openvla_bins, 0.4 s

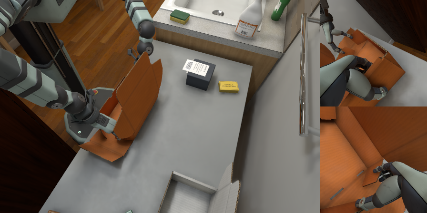R -193 95 772, -8 50 86, 95 29 -8, 71, tips 13 1 105, 18 85 104, 3 84 105, -11 78 102. L -119 -84 928, -1 54 84, 46 -75 48, 44, tips 13 -13 104, 18 -69 105, 4 -69 104, -10 -67 102. Base. Camera 773, 0 -54 -84

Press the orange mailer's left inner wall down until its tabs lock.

128 129 128 128 128 128 216 128 128 128 128 121 129 128 123 129 128 128 128 128 128 128 128 128 128 127 128 127 128 128 128 128 128 128 128 128 128 128 128 128 128
